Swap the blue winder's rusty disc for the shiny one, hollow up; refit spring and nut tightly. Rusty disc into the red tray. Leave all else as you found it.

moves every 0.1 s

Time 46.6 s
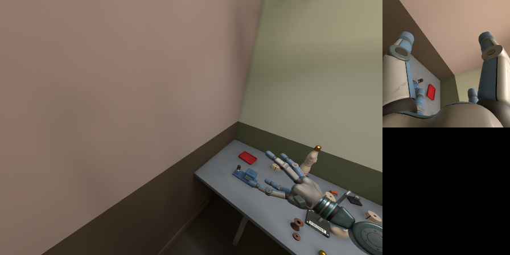C531 R577603338453507588583469547161t500407658i593500658m500593658r407500658e589560238

hold
R500498500
R500492500e500492500
R500485500e501484501
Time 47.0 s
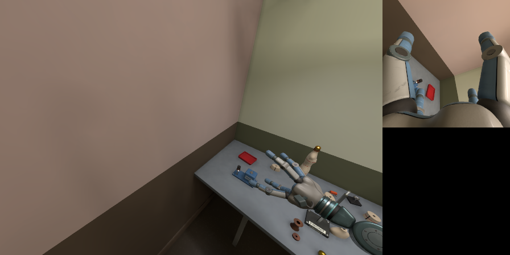C531 R577603338453507588583469547161t500407658i593500658m500593658r407500658e589561238

R500478500e500478500
R500474500e497477498
R500477500e498480498
R500480501e499481499
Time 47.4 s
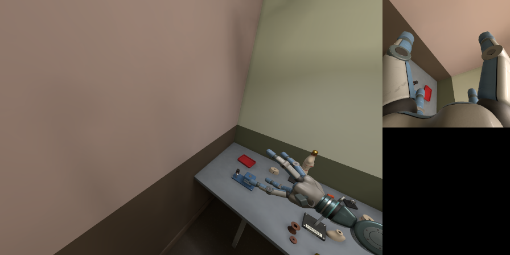C531 R577602338453507588583469547161t500407658i593500658m500593658r407500658e588560237

R500480500e500480500
R500480500e500480500
R500481500e500481500
R500482500e501481500
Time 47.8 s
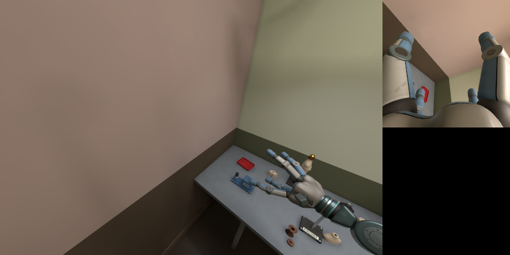C531 R577601338453507588583469547161t500407658i593500658m500593658r407500658e588559237

R500480500e501479500
R500479500e501477501
R500482500e503479503
R500490500e503486503
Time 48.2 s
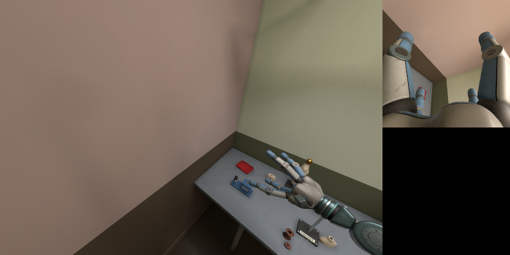C531 R577603338453507588583469547161t500407658i593500658m500593658r407500658e589561238

hold
hold
hold
hold
hold
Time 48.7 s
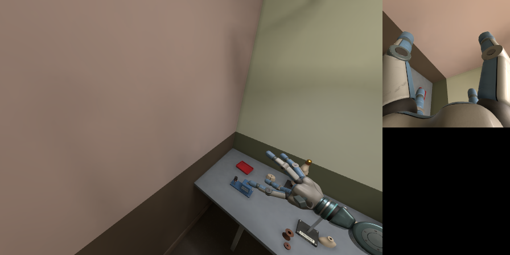C531 R577603338453507588583469547161t500407658i593500658m500593658r407500658e589560238

B500500497
B500500491
B500500483
B500500475
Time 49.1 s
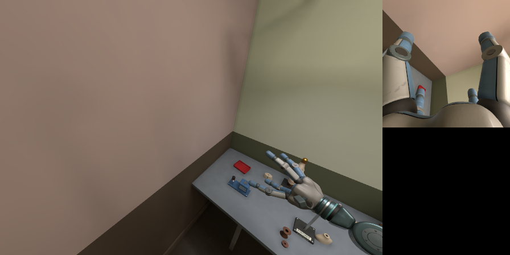C531 R577603338453507588583469547161t500407658i593500658m500593658r407500658e589560238

B500500469
B500500463
B500500457
B500500451
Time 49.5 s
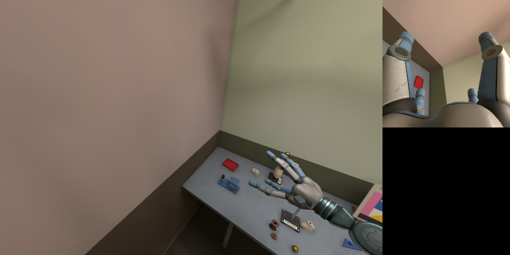C531 R577603338453507588583469547161t500407658i593500658m500593658r407500658e589560239

R501499500 B500500445
B500500440
B500500435
R500500500 B500500431
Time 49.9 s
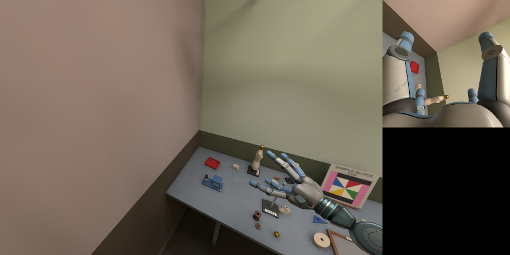C531 R577603338453507588583469547161t500407658i593500658m500593658r407500658e589560239

B500500427
B500500424
B500500422
B500500419
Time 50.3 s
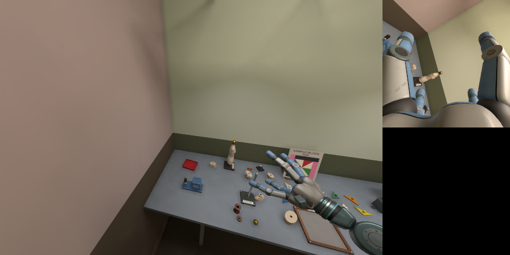C531 R577603338453507588583469547161t500407658i593500658m500593658r407500658e589560240

B500500417
B500500416
B500500416
R500500500 B500500416
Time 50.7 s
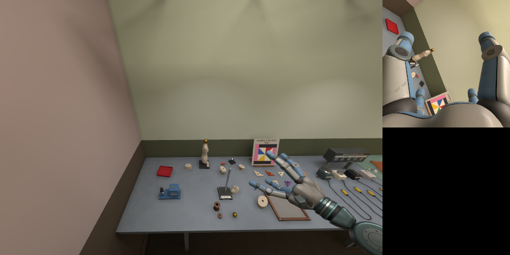C531 R577603338453507588583469547161t500407658i593500658m500593658r407500658e589560240

B500500417
B500500419
B500500421
B500500424
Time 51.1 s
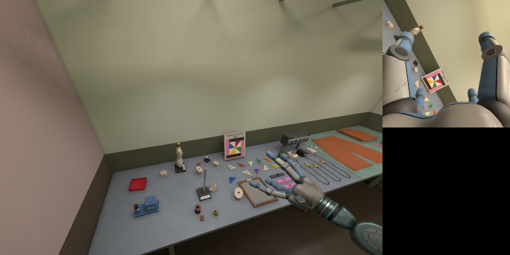C531 R577603338453507588583469547161t500407658i593500658m500593658r407500658e589560239

B500500427
B500500431
B500500435
B500500440
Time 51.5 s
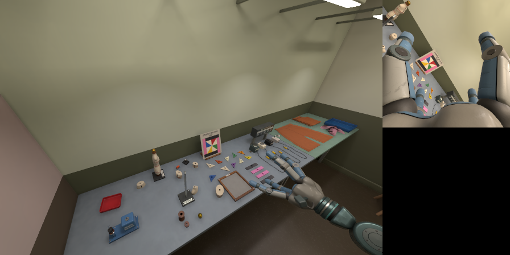C531 R577603338453507588583469547161t500407658i593500658m500593658r407500658e589560239

B500500445
B500500451
B500500457
B500500463
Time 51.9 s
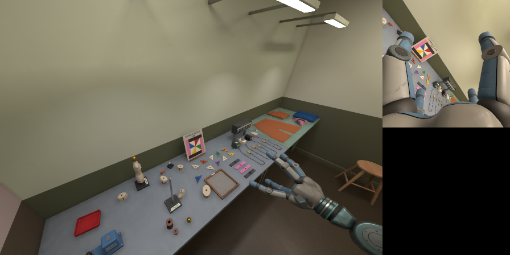C531 R577603338453507588583469547161t500407658i593500658m500593658r407500658e589560239

R499500500 B500500469
B500500476
B500500483
R499500501 B500500491
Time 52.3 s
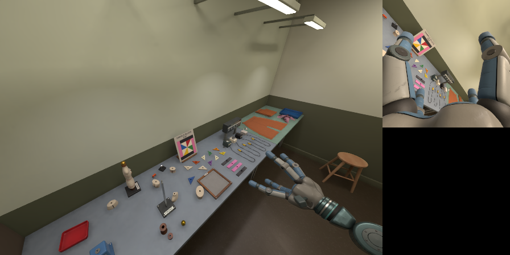C531 R577603338453507588583469547161t500407658i593500658m500593658r407500658e589560238

hold
hold
hold
B500500500
B506500500
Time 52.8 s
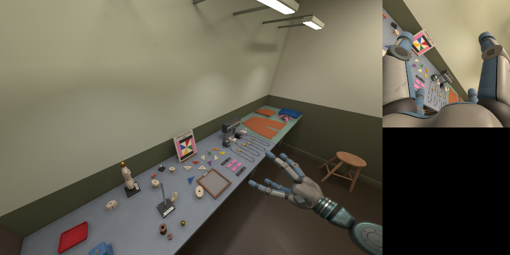C531 R577603338453507588583469547161t500407658i593500658m500593658r407500658e589560238

B519500500
B534500499
B546500499
B552500499
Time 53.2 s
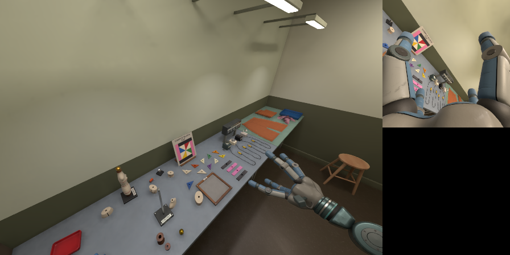C531 R577603338453507588583469547161t500407658i593500658m500593658r407500658e589560238

B553500499
B548500499
B537500499
B522500500
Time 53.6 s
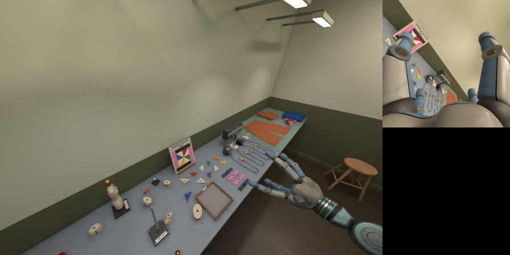C531 R577604338453507588583469547161t500407658i593500658m500593658r407500658e589560237

B508500502
B502500509
B502500521
B504500534
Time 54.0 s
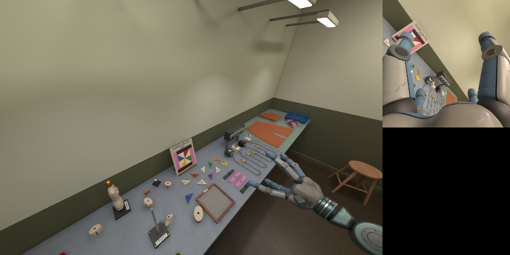C531 R577603338453507588583469547161t500407658i593500658m500593658r407500658e589560239

B506500545
R499500500 B507500555
R499500501 B508500563
B509501569
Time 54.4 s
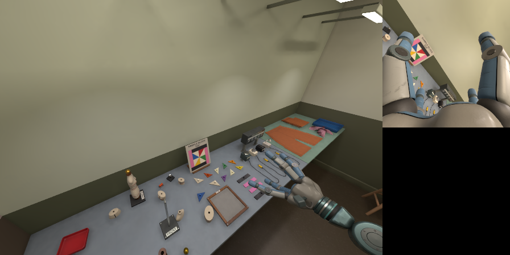C531 R576603338453507588583469547161t500407658i593500658m500593658r407500658e589560238

B510501573
B510501576
R499500500 B511501577
B511501576
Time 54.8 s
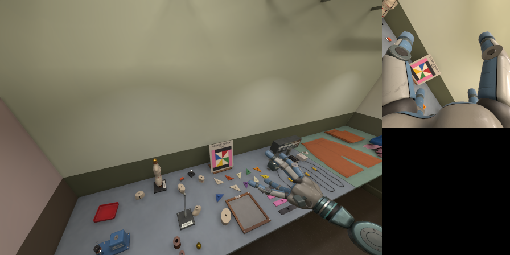C531 R576603338453507588583469547161t500407658i593500658m500593658r407500658e589560238

B510501572
B509501567
B508501559
B507501551
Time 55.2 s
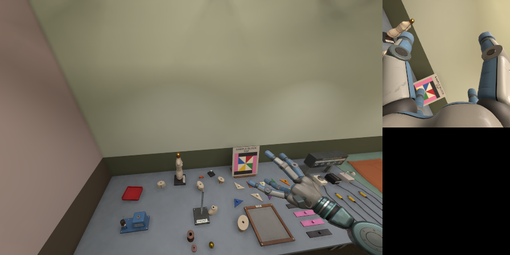C531 R576603338453507588583469547161t500407658i593500658m500593658r407500658e589560238

R501500500 B505500541
B504500530
B503500518
hold
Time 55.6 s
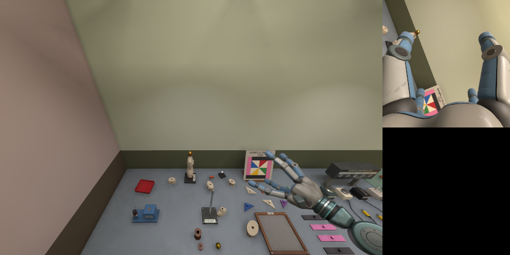C531 R576603338453507588583469547161t500407658i593500658m500593658r407500658e589560238

R501500499
hold
hold
hold
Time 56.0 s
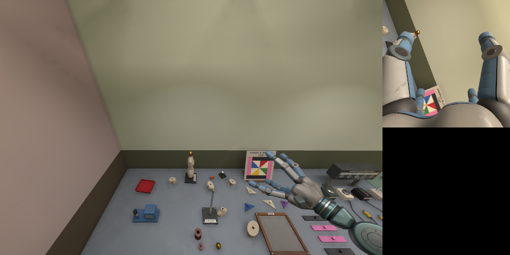C531 R577603338453507588583469547161t500407658i593500658m500593658r407500658e589560238

hold
R488502500495499500500t500507500i493500500m500493500r507500500
R474505500490498499500t500512500i488500500m500488500r512500500
R459508500487498497500t500511500i489500500m500489500r511500500
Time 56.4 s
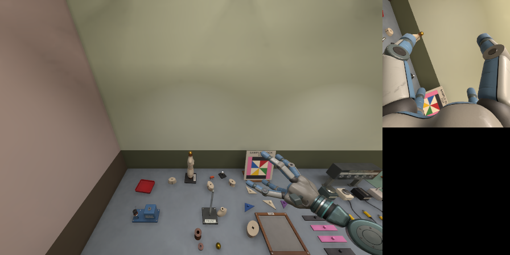C531 R571605338451513586582472550155t500414658i587500658m500587658r413500658e585558236

R452510499487498496500t500511499i489500499m500489499r511500499
R448511499488498496500t500511500i489500500m500489500r511500500
R448511499488498495500t500511500i489500500m500489500r511500500
R448511499488497494500t500512500i489500500m500488500r512500500e497500482
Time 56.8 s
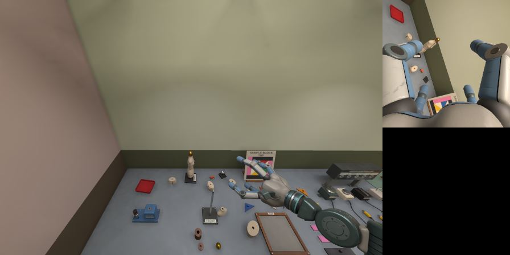C531 R550610338450531581579477557127t500428658i574500658m500574658r426500658e577556227

R448511499488497494500t500511500i489500500m500489500r511500500e504500492
R447511499488498494500t500511500i489500500m500489500r511500500
R448512500489498493500t500512500i489500500m500489500r511500500e514500514
R453513501490498493500t500512500i489500500m500489500r511500500e518500526
